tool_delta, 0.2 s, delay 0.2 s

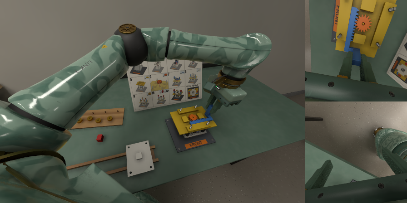R 438 248 -9, 0 100 1, -52 1 -85, 110. L 233 311 263, 0 100 0, -24 0 97, 17. Base. Head 29 46. Camera 445, 0 72 70, 100 0 0

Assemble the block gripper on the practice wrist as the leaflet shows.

R500500500 L500499501500500500515 B500500500 E500500
